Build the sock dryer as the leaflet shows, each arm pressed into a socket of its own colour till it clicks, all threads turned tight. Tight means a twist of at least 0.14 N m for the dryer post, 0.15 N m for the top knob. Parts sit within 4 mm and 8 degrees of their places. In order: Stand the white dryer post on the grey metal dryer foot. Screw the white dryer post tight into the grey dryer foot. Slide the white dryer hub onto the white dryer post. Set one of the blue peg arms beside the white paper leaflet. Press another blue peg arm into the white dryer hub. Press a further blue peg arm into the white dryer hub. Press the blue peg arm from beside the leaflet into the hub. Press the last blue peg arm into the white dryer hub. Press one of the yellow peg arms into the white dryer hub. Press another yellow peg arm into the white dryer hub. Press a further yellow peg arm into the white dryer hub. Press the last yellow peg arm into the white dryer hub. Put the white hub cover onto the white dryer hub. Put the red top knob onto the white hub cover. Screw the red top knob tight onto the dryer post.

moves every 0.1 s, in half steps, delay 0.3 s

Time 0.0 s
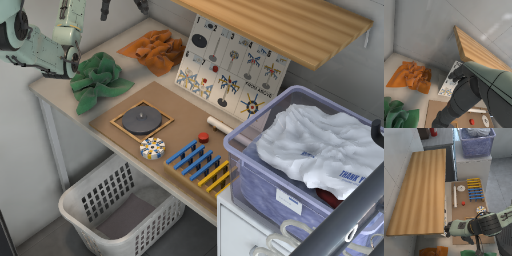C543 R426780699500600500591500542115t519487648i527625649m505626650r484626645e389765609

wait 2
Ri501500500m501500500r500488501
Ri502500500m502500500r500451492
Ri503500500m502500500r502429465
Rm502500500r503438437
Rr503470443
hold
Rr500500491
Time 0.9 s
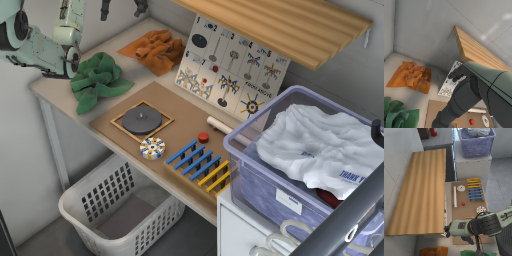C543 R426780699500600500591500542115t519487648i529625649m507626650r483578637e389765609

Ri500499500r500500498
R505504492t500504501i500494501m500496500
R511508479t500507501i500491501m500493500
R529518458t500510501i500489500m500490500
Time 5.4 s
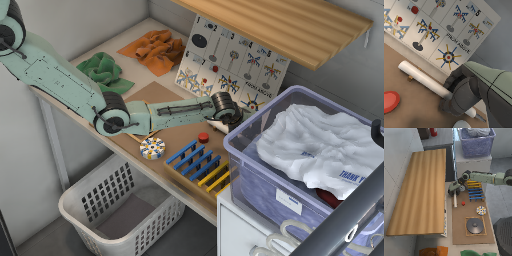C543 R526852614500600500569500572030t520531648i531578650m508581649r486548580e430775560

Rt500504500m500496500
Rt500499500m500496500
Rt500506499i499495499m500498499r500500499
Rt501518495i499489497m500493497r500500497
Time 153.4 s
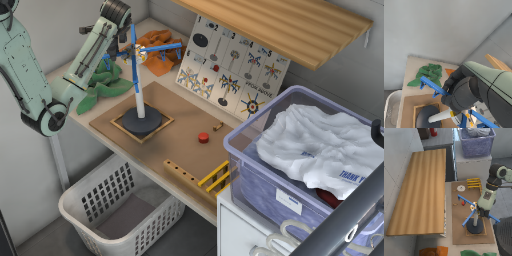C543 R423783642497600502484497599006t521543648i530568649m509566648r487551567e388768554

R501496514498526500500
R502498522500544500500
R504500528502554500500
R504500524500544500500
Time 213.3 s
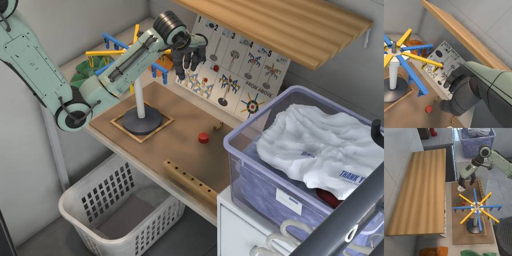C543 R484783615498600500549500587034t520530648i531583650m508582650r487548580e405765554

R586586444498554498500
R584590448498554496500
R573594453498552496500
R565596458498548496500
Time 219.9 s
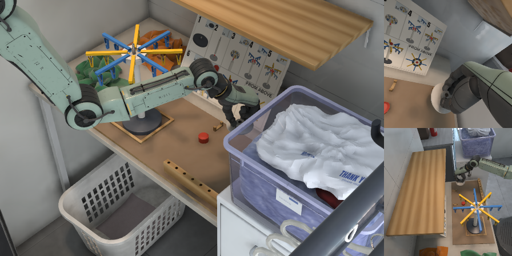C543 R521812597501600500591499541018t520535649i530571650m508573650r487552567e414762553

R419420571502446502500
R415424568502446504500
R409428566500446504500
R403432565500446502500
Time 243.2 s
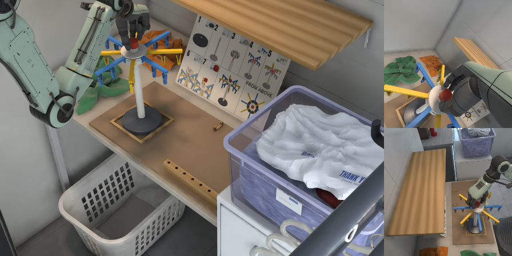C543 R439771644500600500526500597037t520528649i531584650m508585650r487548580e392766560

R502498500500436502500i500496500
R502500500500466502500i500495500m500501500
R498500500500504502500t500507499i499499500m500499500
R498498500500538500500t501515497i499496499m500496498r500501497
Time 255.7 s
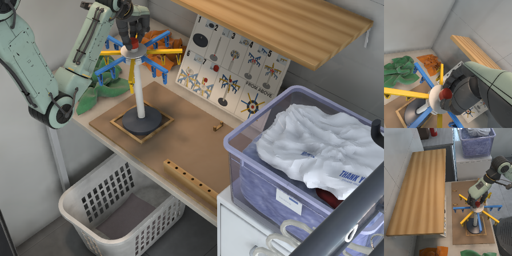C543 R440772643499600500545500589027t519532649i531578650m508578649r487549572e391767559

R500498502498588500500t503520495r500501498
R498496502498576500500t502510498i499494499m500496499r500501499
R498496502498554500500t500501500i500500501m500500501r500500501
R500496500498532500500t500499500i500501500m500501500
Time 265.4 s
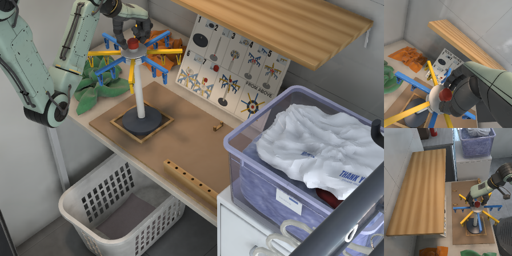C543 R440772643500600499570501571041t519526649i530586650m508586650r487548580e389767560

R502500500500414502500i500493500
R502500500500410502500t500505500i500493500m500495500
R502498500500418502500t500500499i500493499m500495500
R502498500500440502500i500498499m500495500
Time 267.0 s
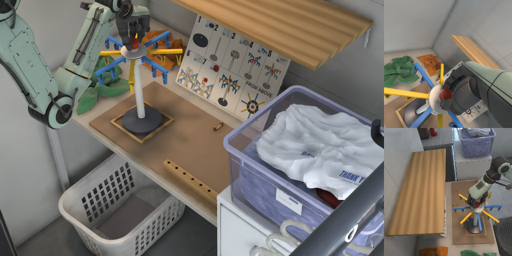C543 R440772644499600500546500589026t519532649i531576651m508578650r487548573e391767559

R500498500498582498500
R500498500500576500500t502512497i499494498m500495498r500500499
R500498500500556500500t500501500i500499500m500499500r500500501
R500498500498532500500t499499500i500501500m500501500
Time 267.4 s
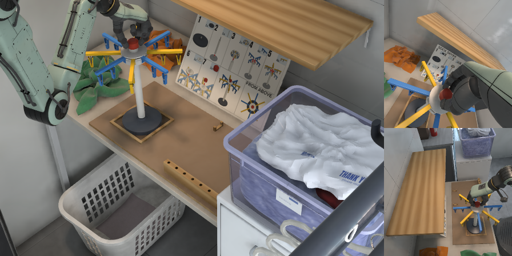C543 R440772644500600500592500539026t519532649i531576650m508578650r487550569e387766565

R500498500498514500500
Rt500499500i500501500m500501500
Rm500501500
Rt501496500i500504500m500504500
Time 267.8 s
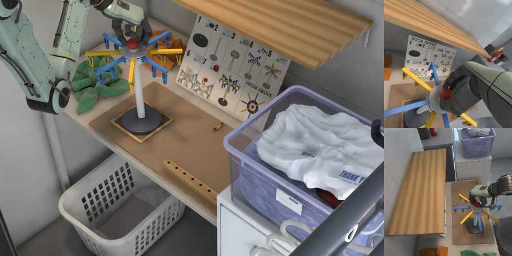C543 R440772644500600500600500505029t519530649i531577651m508579650r487550569e388764571

Rt501494499i499510499m500508499r500499505
Rt501496500m500506500r500499507
Rt500499500i500504499m500502500r500499507
R500500500500492500500t500502500r500500505
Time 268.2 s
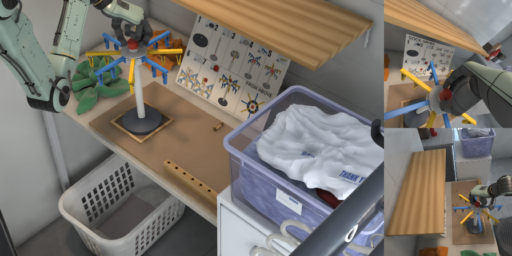C543 R440772644500600500600500503034t519528649i531580651m508582650r487550570e388764572

R500500500500474500500r500500503
R500500498500452500500t500501500r500500502
R500500498500432500500
R500500498502420500500
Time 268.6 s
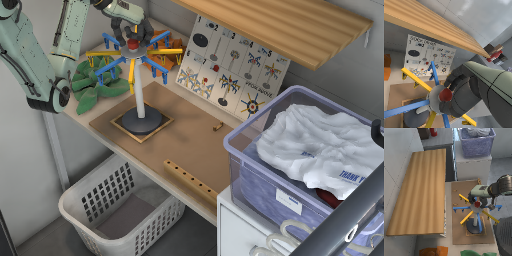C543 R440772644500600500600500508041t519526649i531587650m508586650r487548578e388764571

R500500498502418500500
R500500500502420500500
R500500502500420500500
R500498500500420500500t500501500m500499500
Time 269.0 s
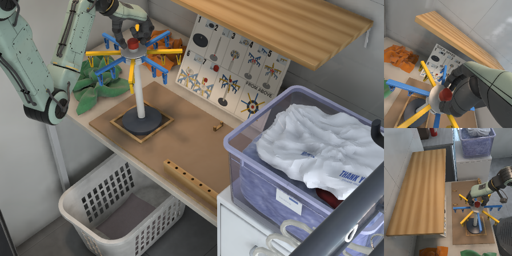C543 R440772643500600500582500558041t519526649i531586650m508586650r487548579e388766562

R502498500502420502500t500504500i500497500m500496500
R502500500502418502500t500505500i500496500m500495500
R502500500500414502500m500495500
R500500500500410502500t500499500i500496500m500495500
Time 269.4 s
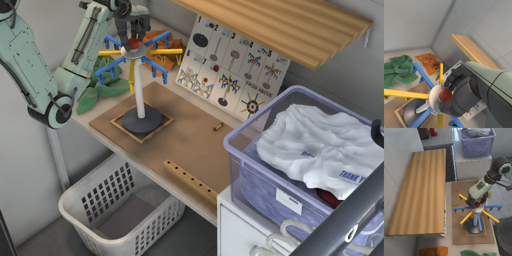C543 R440772644501600499534500594040t519527649i531586650m508585650r487548579e391767559

R500500500500422502500i500496500m500495500
R502500500500446502500m501500500
R500498500500482502500i500496500m500501500
R498498500500518502500i500499500
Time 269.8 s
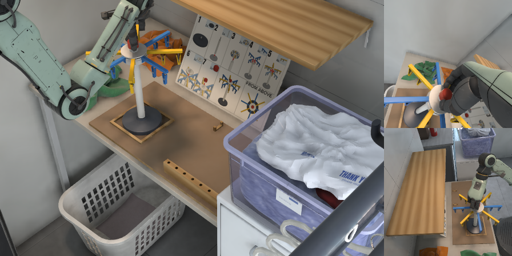C543 R440772643501600500470500595032t520529649i531581650m508579650r487548579e402763565

R498500498500550500500t500508499i499498500m500495499r500500499
R498500498500574500500t501515497i499496499m500492498r500500497
R500500500500586500500t502520495i499492497m500490496r500500496
R500500500500586498500
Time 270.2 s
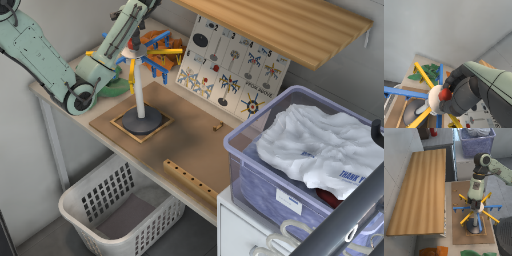C543 R440772644500600500466500594032t520528649i531579650m508580650r487548579e405762568

R498498500500584498500t502518496i499491498m499489497r500500497
R498498500500582498500m499490497r500500497
R500498502500580498500r500500497
R500498500500580500500m500490496r500501497
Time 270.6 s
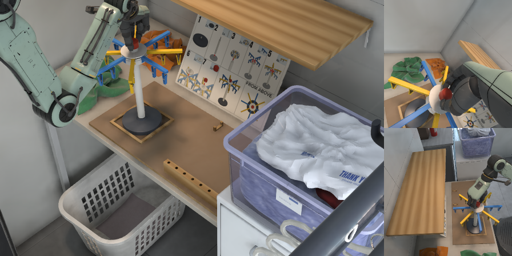C543 R440772643499600500528500596027t519532648i531578649m508577649r487548575e394766560

R500498500500582500500t502518495r500501497
R500500502498582498500
R498500502498584498500t502516496i499492498m500491497r500501498
R498498502500570498500t501507499i499497499m500496499r500500499
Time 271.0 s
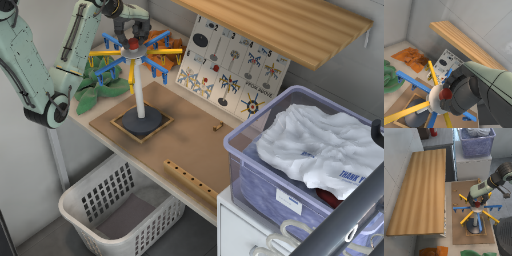C543 R440772643499600500578501562027t519532649i531578650m508577650r487549571e388767560

R500498502500550500500t500499500i500501500m499500500r500500501
R500498500498528500500m500501500
Ri500501500
Rt501500500i500501500m500501500
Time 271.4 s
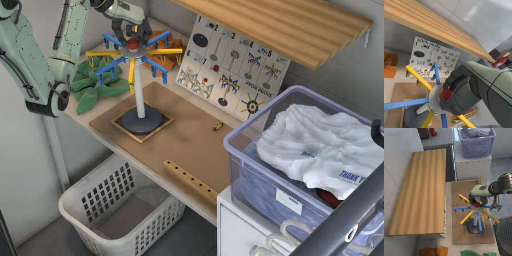C543 R440772644500600501599500512028t519531649i531578650m508577650r487550569e387765568

Rt501499500i500502500m500501500
Rt501495500i500506500m500506499r500499502
Rt500495500i500506500m500508499r500499505
Rt500497500i500504500m500506499r500499507
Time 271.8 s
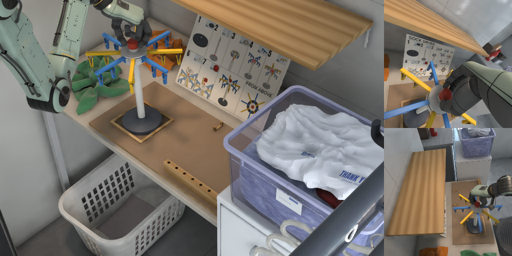C543 R440772643500600500600500504031t519529649i531580650m508580651r487550571e388764571

Rt500501500m500502500
R500500500500488500500r500500504
R500500500500468500500t500501500
R500500498500446500500
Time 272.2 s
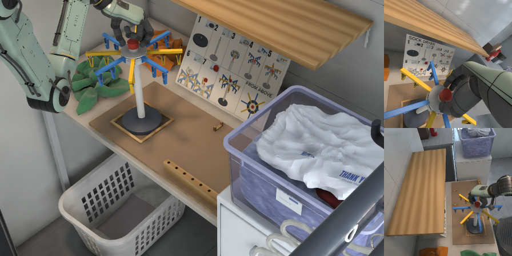C543 R440772644500600500600500504042t519525649i531586650m508587650r487548576e388764571

R500500498502428500500
R500500498502420502500
R500500500500418500500
R500500500502418500500
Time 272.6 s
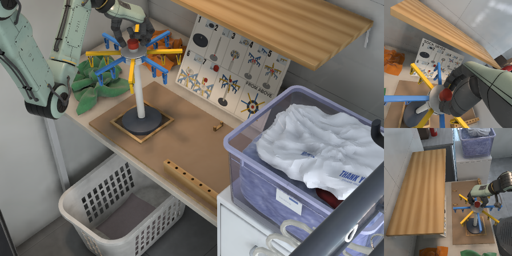C543 R440772644500600499594500534040t520526649i531586650m508586650r487548579e387765567

R500500500502420500500
R502498500502420500500t500502500i500498500m500498500
R502498500502418502500t500505500i500495500m500495500
R502500500500418502500i500495500
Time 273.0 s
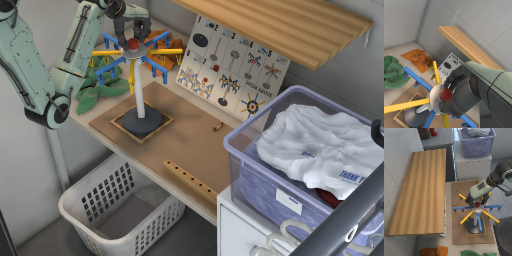C543 R440772643500600499557501582040t520526649i531586650m508586650r487548579e389767559

R502500500500414502500t500504500i500495500m500495500
R500500500500412502500t500499500i500495500m500495500
R502500500500428502500i500495500m500495500
R502500500500456502500t499503500i499499500m500499500
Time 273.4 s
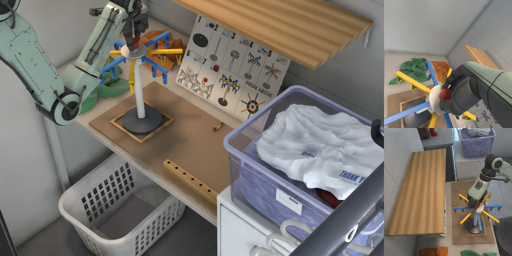C543 R440772643500600500497500600032t520530649i531581650m508582650r487548579e396765562

R500498500500494500500t500512498i499497499m500498499r500500499
R498498498500528500500t501519496i499493498m500496498r500500496
R498500498500558500500t502521494i499490497m500493497
R498500500500580500500t502521495i498488497m500491497r500500496
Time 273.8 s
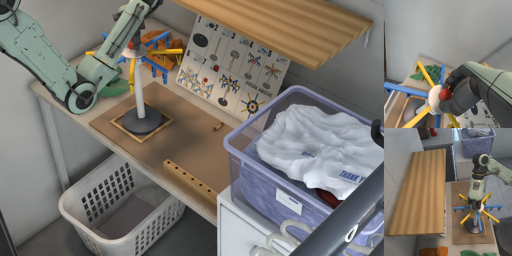C543 R440772644500600500455500589030t520529649i531579650m508578650r487548579e406761568

R498500502500586500500t503520495r500500497
R498498502500586500500r500500497
R500498500500584500500r500500497
R500500500500582498500r500501497
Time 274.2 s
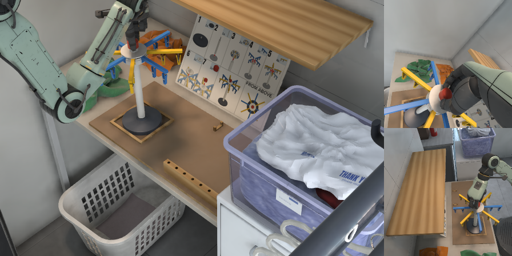C543 R440772643500600500501500600027t519532649i531578650m508578650r487549575e399765563

R498500500498580498500
R498498500498580500500r499501497
R500500502498582500500
R500500502498584498500
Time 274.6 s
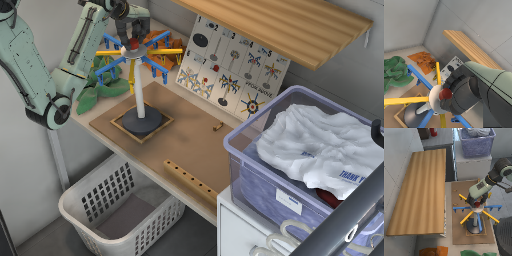C543 R440772643499600500560500580027t519532649i531578650m508578650r487549571e390767559

R498498502498582498500t503515496i499492498m499494498r500501499
R498498502500564500500t501505499i500497499m500498499r501500500
R500498502500542500500t500499500i500501500m500501500r500500501
R500498500498522500500
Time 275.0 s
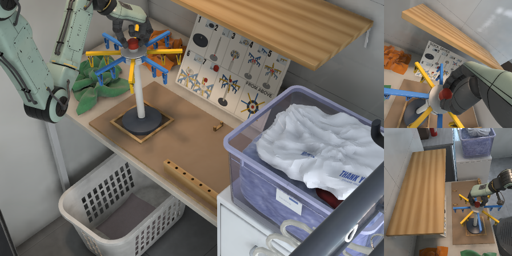C543 R440772643500600500595500530027t519532649i531578650m508578650r486550568e387766564

Ri500501500m500501500
Rt501500500i500501500m500501500
Rt501497500i500503500m500503500
R500500500t501494500i499507500m500507500r500499503
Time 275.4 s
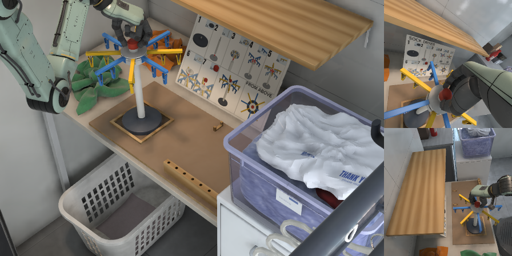C543 R440772643500600500600500503031t518530649i531580650m508579650r486550569e388764571

Ri499506500r500499506
Rt500499500i500503500m500503500r500499507
R500500500500496500500r500499507
R500500500500482502500
R500500500500464502500
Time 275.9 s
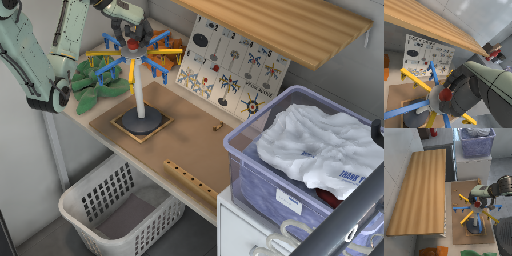C543 R440772644500600500600500503042t519525649i530586650m508586650r486549572e388764571

R500500498500440500500r500500501
R500500498500422500500
R500500498502418500500
R500500500502420500500
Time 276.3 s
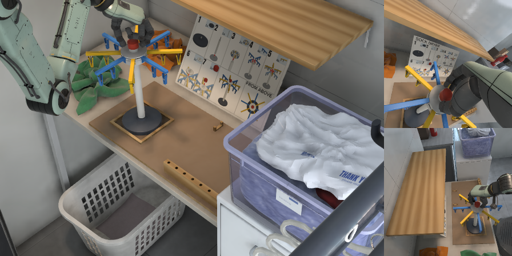C543 R440772644499600500598501518041t519526649i531586650m508586650r486548579e388765568

R500500500502420500500
R500500500502420500500
R502498500502420500500t500504500i500495500m500496500
R502498500500418502500t500506500i500493500m500495500
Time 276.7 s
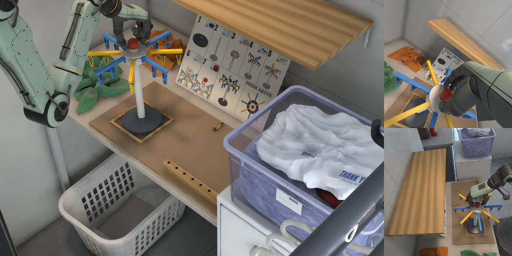C543 R440772643500600499571501570041t519526649i531586650m508586650r486548579e388767560

R500500500500416502500t500506500i500493500m500495500
R502500500500412502500t500506500i500493500m500494500
R502500500500416502500t500500499i500493500m500494500
R502500500500436502500t500503499i500497499m500499499
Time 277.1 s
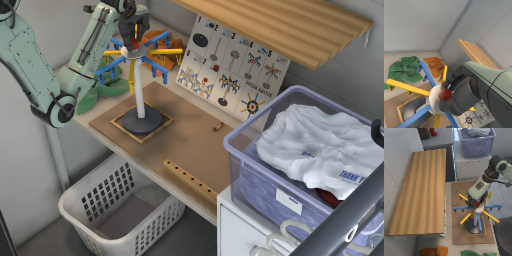C543 R440772644500600499517500599034t519529649i531582651m508583650r486548579e395766561

R502500500500466502500t500512497i499495498m500497498r500501499
R500500500500504502500t500520495i498493497m500495497r500500496
R500500500500538500500t500522494i498490497m500492497
R500498500498566500500r500500496
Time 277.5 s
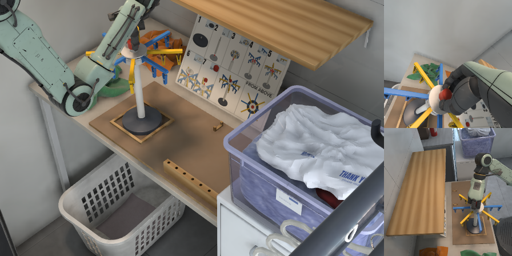C543 R440772644500600500459500591029t520529649i532577651m508578650r486548579e405762568

R500498502498584500500r500500497
R500498502500586500500t502520495r500501497
R500498500500584498500r500501497
R502498500500582498500
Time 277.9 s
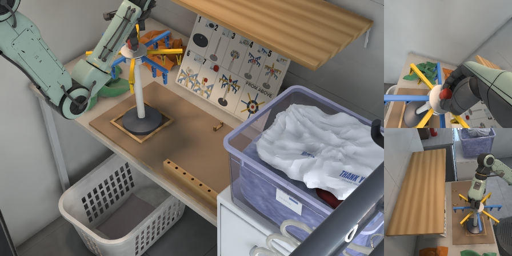C543 R440772643500600500481500598027t519532648i531577650m508579649r486548575e401764565

R500498500500580498500r500501497
R500500500500578500500
R500498500498578500500r500501497
R500498500498580500500
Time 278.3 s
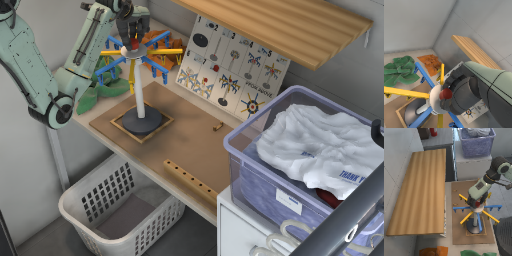C543 R440772644499600500545500590027t519532649i531577650m508579649r486549572e391767559

R502500500498584500500
R500498500498578500500t501512497i499494498m500495498
R500498500498558500500t500502500i500499500m500499500r500500501
R500498498498536500500t500499500i500501500m500501500
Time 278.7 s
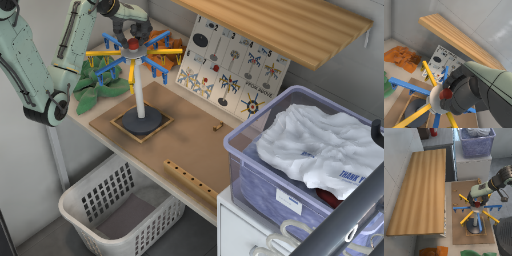C543 R440772644499600500588500548027t519532649i531577650m508579649r486551568e387766562

R500498498
Rt501500500i500501500m500501500
R500500498500500500500t500499500i500501500
Rt500496500i500504500m500504500
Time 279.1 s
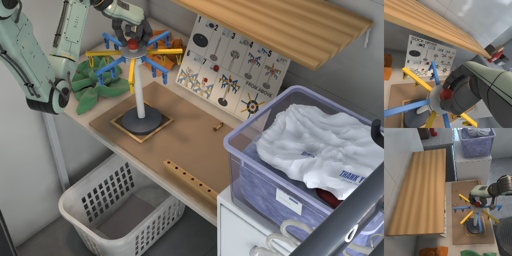C543 R440772644500600500600500505029t519531649i532579650m508580650r486551569e388764571

Rt500494499i499508499m500506499r500499504
Rt500496500i499506500m500505500r500499506
R500500500t500499500i499503500m500502500r500499507
R500500500500492500500r500499506
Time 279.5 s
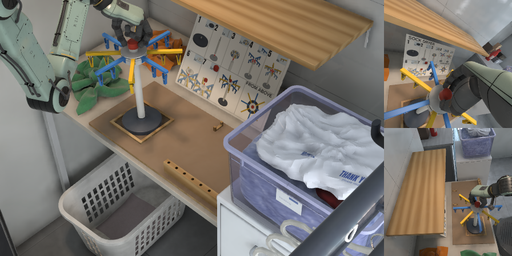C543 R440772644500600500600500503033t519529649i532581650m509582650r486551569e388764571

R500500500500476500500r500499505
R500500500500456500500t500501500
R500500500500434500500
R500500498500420500500
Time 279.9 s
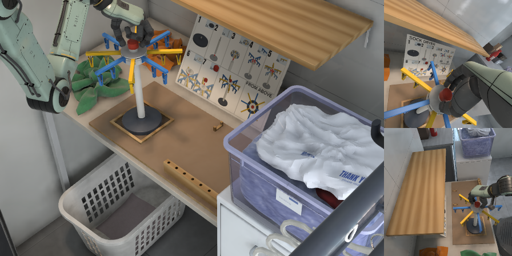C543 R440772644500600500600500506042t519526649i531586650m509586650r486549576e388764571

R500498498502418500500
R500498498502420500500
R500500500502420502500
R500500502502420502500t500501500i500498500
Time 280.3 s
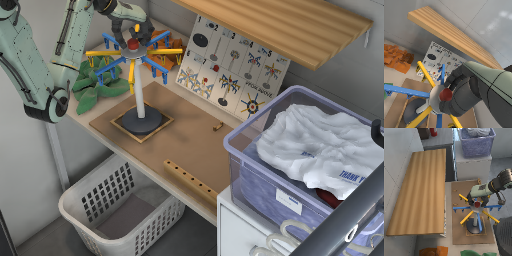C543 R440772644500600499587500550041t519526649i531586650m509586650r486548579e387766562

R502500500502420500500t500505500i500495500m500496500
R502500500500418500500i500494500m500495500
R502500500500414502500t500505500i500494500
R500500500500410502500t500500499i500494500m500495500
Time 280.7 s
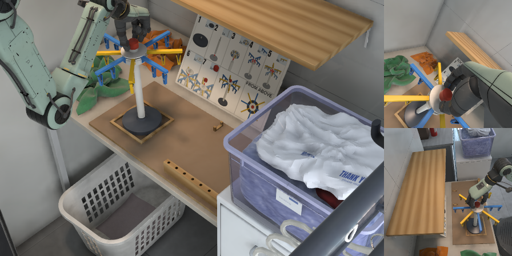C543 R439772644500600500542500591040t519527649i531586650m509586650r486548579e391767559

R502500500500420502500t500499500i500494500m500495500
R502498500500444502500t500502499i500498499m499500500
R500498500500478502500t500511498i500497498m500499499r500500499
R500500498500514500500t501519496i499494498m500497498r500500496
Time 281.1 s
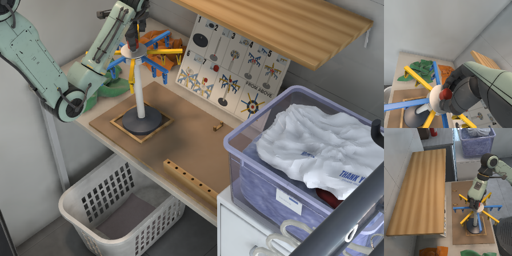C543 R440772643500600500478500598031t520530649i531579650m508581650r486548579e401764565

R500498498500548500500t501521495i499491498m500493497
R498498500500574500500r500500496
R498498502500586500500i498489497m499491497r500500497
R498498502500586500500r500500497
